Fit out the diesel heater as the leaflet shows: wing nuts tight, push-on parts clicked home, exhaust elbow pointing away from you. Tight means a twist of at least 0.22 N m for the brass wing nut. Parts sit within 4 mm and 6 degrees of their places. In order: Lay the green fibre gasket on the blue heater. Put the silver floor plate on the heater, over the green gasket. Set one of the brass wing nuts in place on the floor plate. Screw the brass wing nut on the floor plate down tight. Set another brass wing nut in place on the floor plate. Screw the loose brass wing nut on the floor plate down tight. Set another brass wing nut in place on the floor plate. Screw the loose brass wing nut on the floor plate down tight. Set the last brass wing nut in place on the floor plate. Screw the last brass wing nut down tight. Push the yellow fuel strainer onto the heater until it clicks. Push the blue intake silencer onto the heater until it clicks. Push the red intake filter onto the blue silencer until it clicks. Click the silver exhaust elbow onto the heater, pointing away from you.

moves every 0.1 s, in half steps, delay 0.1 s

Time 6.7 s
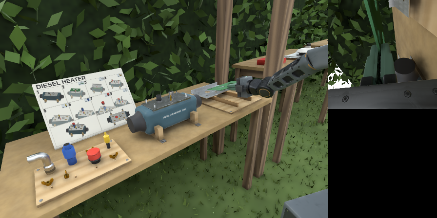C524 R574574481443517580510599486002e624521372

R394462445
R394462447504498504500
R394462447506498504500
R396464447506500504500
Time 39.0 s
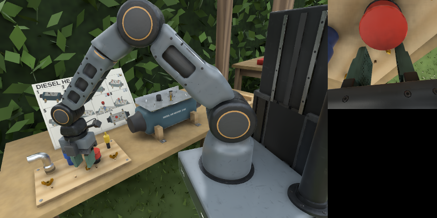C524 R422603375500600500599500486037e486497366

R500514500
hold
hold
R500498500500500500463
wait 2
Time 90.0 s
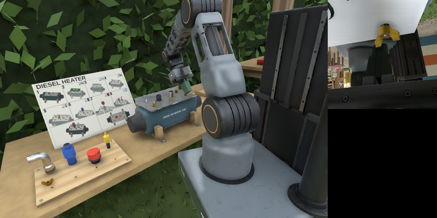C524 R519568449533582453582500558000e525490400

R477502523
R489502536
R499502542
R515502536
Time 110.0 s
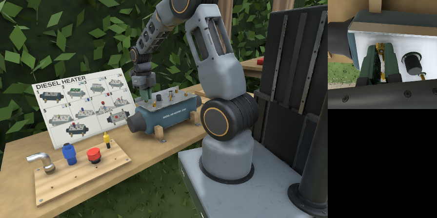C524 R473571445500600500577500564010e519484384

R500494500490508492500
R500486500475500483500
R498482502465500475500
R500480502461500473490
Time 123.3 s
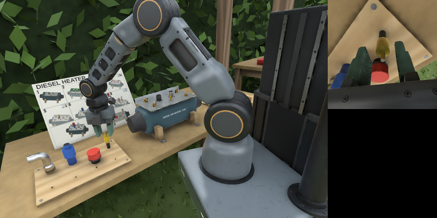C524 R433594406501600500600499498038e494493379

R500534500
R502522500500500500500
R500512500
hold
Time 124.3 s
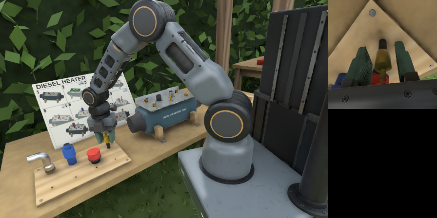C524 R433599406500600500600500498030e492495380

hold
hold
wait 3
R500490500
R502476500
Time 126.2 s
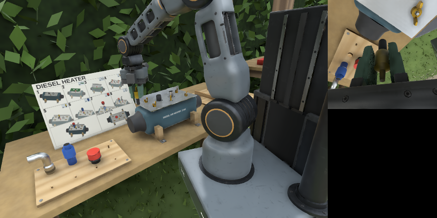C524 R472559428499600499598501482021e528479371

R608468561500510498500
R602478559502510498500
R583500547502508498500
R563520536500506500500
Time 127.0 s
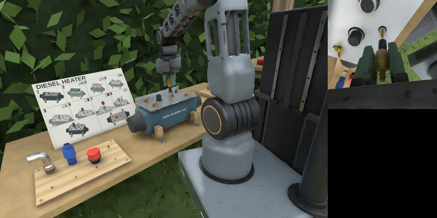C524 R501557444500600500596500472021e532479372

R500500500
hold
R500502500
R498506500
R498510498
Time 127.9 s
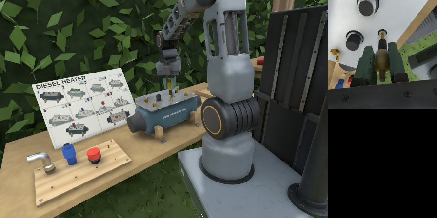C524 R501560444500600500596500472021e532479373

R500512500
R500512500
R500512500
R500510500
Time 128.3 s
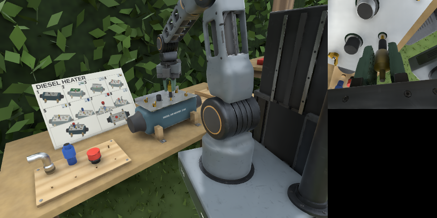C524 R501563444500600500596500472021e532479373

R500512500
R500512500
R500512500
R500510500
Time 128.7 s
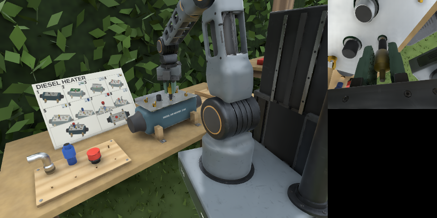C524 R501566444500600500596500472021e531479374

R500510500
R500512500
R500516500
R500520500
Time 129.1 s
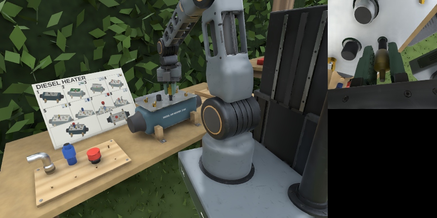C524 R501566444499600500596501472021e531479375

R500526500
R500528498
R500534498
R498502502
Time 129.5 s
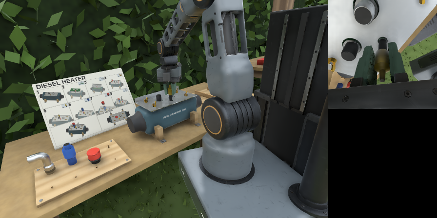C524 R501566444499600500596501472021e531479375

hold
R500502500
hold
hold
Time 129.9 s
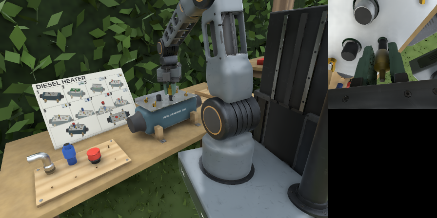C524 R501566444499600500596501472021e531479375

hold
R500500500
R500498500
hold
hold
R500498500500500498513
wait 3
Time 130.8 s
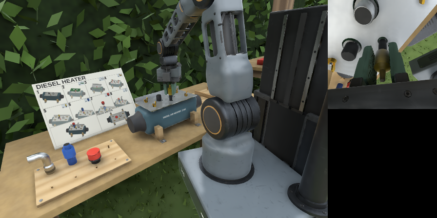C524 R501566444500600500596500472031e531479375

hold
hold
R500496500
R500486500
R498466498500498500500
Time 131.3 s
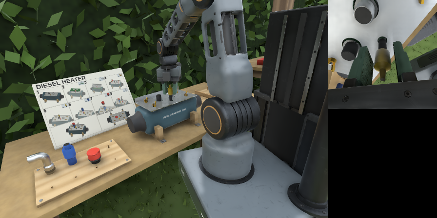C524 R501565444500600500596500472034e531479374

R496444496500494500500
R486428492500490500500
R469422483500484500500
R447436470500478500500
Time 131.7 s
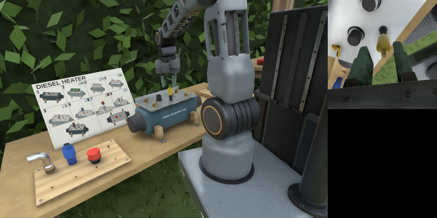C524 R498553443500600500597500477034e533478369

R427456456500476500500
R408482445498474500522
R396502437498472500500
R392520433498470500500
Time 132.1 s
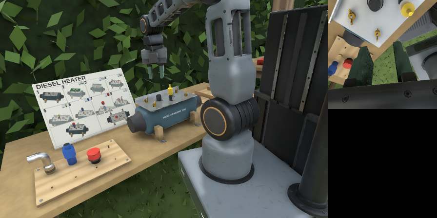C524 R482545433501600500600499496034e531478368

R390528431500470502500
R390532431500472502500
R390534433498472500500
R390536433498470500500
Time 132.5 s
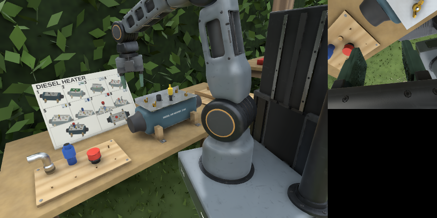C524 R459551419501600500599499517056e522480370

R390536433500470502500
R390536431500470502500
R390536433498470502500
R390538433498470500500
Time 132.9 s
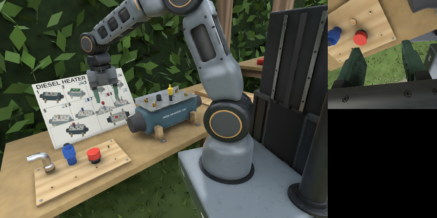C524 R436557405501600500592499538056e507485372

R392542435500470500500
R398552439500472502500
R408564445500472502500
R427572454498474502500
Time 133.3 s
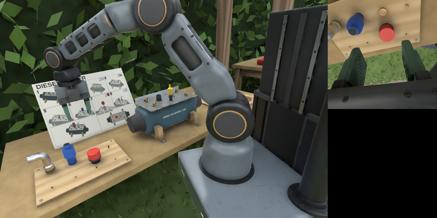C524 R414567392501600500582499557056e490495371

R449574470498478502500
R471562483500484502500
R488544492500490500500
R496524498500494500500
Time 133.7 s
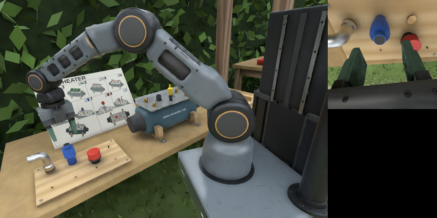C524 R405580386501600500573499568056e482502370

R498510502
hold
hold
hold
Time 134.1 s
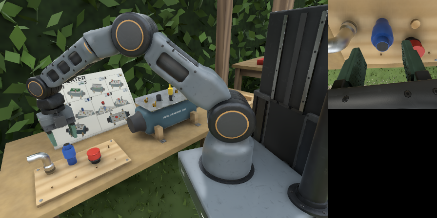C524 R404582386501600500572499569056e481502371

R500506500
R500514500
R502528500
R502540500
R500548500500500502500
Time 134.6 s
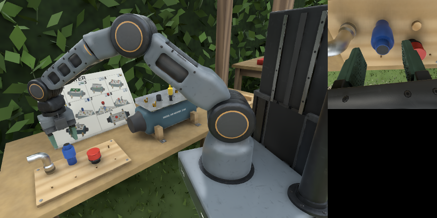C524 R404586386501600500572499569056e480504371

R500550500
R500544500
R500534500
R500522500
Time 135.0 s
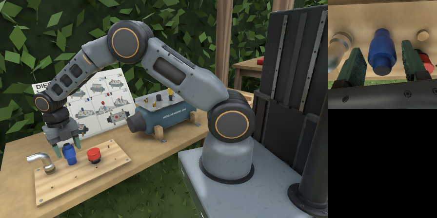C524 R404596386500600500572500569056e477507371

R502512500
hold
hold
R498500500500500500460
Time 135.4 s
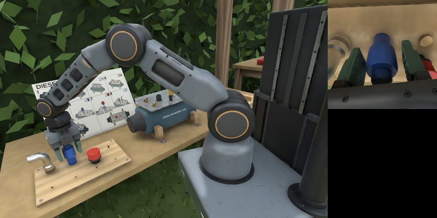C524 R404598386500600500572500569056e477508372

R498500500500500500460
R500500498500500500460
hold
hold
R500500502500500500460
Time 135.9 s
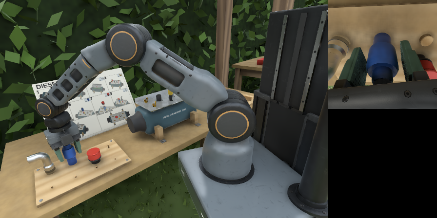C524 R404598386500600500572500569044e477508371

R500500502500500500461
hold
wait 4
R500490500
R500478500
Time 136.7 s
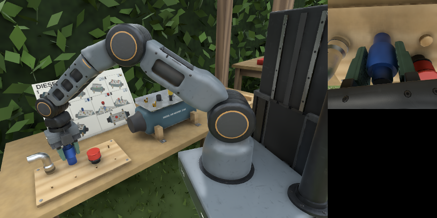C524 R404598386500600500572500569039e477507371

R502456502
R508436506
R523418517
R539412531
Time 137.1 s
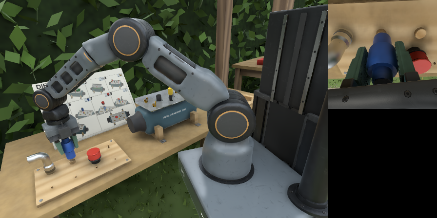C524 R406588387500600500572500569039e482501371

R559416546
R576428556
R586442565
R592456571
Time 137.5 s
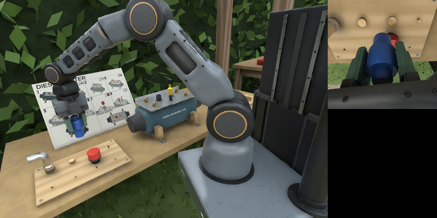C524 R419571397499600500572501569039e497490373

R596466573
R598472575
R600474575
R600474575
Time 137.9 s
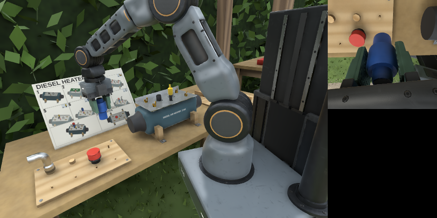C524 R439564412499600500572501569039e511484375

R598474575
R598476577
R598476577
R598476575
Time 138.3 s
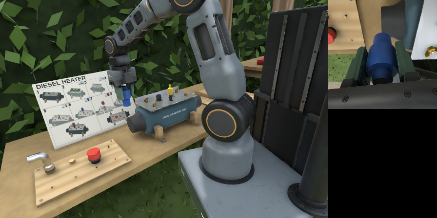C524 R460559428500600500572501569039e521481375

R596478573
R590482569
R576494560
R559506546
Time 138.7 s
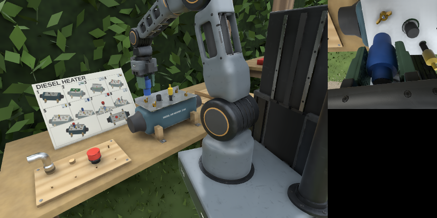C524 R480554442500600500572500569039e526480376

R537514531
R518512515
R506508506
hold
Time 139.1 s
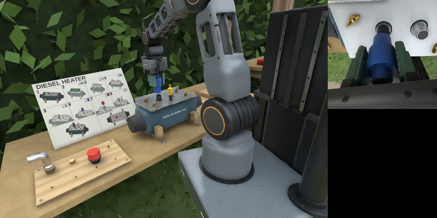C524 R487556448500600500572500569039e527480378

hold
hold
R500502500
R500506498
R500510498
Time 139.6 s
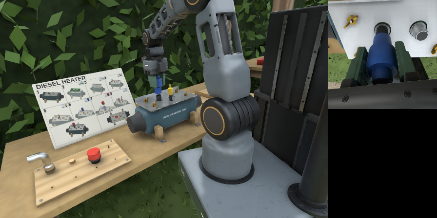C524 R487557448500600500572500569039e527480378

R500512500
R500512500
R500512500
R500512500
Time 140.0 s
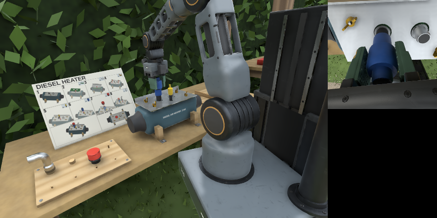C524 R487560448500600500572500569039e526481379

R500512500
R500512500
R500510498
R500510500
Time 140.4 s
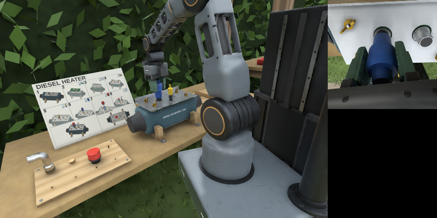C524 R487562448500600500572500569039e526481380

R500510500
R500512500
R500512500
R500512500
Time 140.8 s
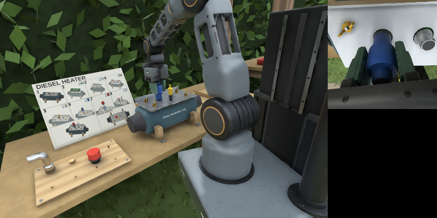C524 R487565448500600500572500569039e525481381

R500512500
R500512500
R500518500
R500522500
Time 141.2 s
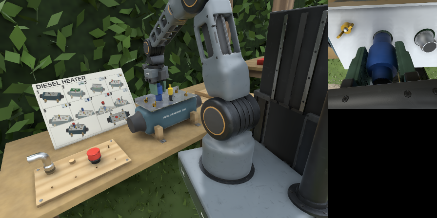C524 R487565448500600500572500569039e525481381

R500526500
R500530500
R500534498
R498502502
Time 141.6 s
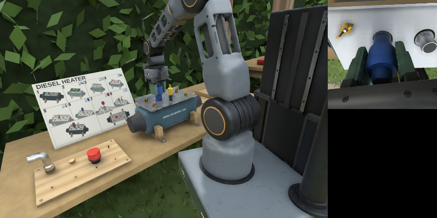C524 R487566448500600501572500569039e525481381

R500502500
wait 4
R500500500
R500498498
hold
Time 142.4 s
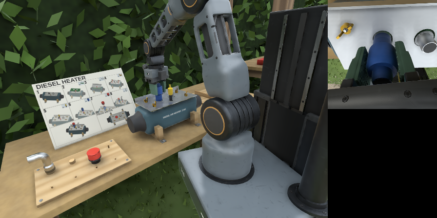C524 R487566448500600500572500569039e525481381

hold
R500498500498500500514
hold
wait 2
R500500500500500500500
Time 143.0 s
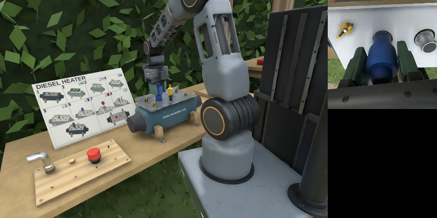C524 R487565448500600500572500569052e525481381

hold
R500496498
R500486498
R500466500
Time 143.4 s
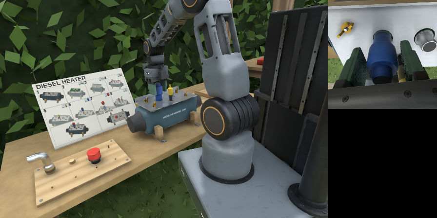C524 R487564447500600500572500569053e526481380

R498442500500498500500
R494424496
R488416488500496500500
R475426475500494500500
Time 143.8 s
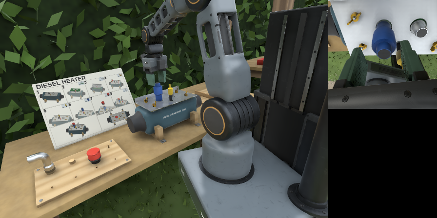C524 R486550446500600500571500571053e528480376

R459450459500494500500
R444482444498494500509
R432514430498492500500
R426540422500492500500
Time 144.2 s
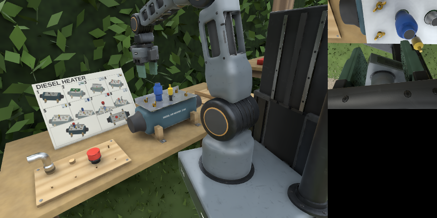C524 R475544435500600500567500574053e528479372

R423556418500492500500
R423566418500492500500
R424570420498490500500
R424570420498492500500
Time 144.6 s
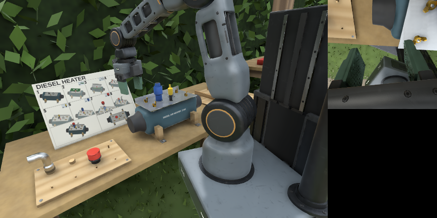C524 R458557418501600500562500578062e522480371

R424570420500492502500
R424570420500492502500
R424570420498492502500
R424570422498492500500
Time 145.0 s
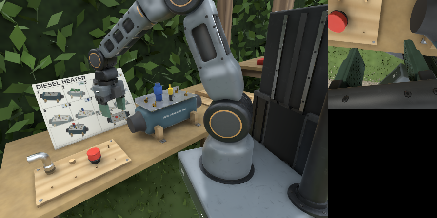C524 R442572402500600500558500582062e511483371

R428570426500490500500
R436568436500492502500
R450564449500494502500
R467552467498496502500
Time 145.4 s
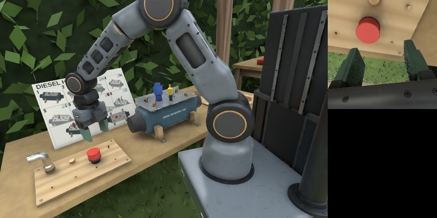C524 R429586388501600500553500585062e497490370

R481536483
R494518494500498502500
R498508498
R500502500500500500500
